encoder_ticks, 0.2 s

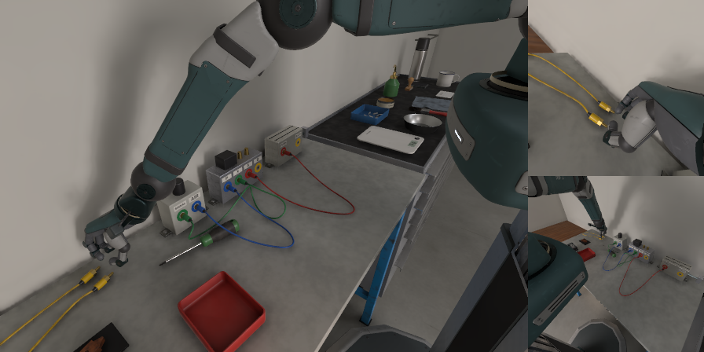R joints -21 83 60 -4 23, 718 288 37, 1 26 -97, 100 6 3, 9, tips 17 30 106, 18 64 107, 6 44 74. Torso joints 858. Base. Camera 248 514 504, 35 -76 -54, -91 -41 -2
1804,2998,2727,2000,2308,9,17,30,106,18,64,107,6,44,74,858,0,0,2048

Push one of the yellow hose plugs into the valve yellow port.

1789,3032,2680,2013,2311,8,18,30,106,18,64,107,6,44,75,858,0,0,2048
